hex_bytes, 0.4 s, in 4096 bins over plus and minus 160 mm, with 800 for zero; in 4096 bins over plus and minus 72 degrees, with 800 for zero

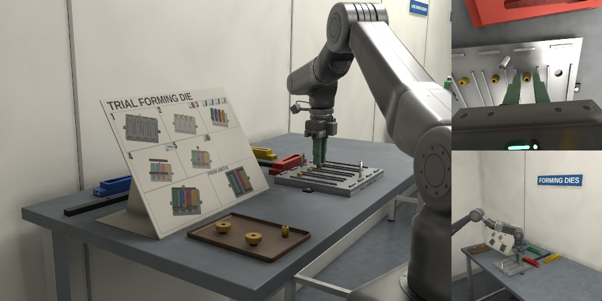R 273 310 1331, 0 100 0, 59 0 80, 21. Base. Camera 358, 0 21 98, 100 0 0

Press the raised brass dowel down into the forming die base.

8068C4804800800800CE1800800800
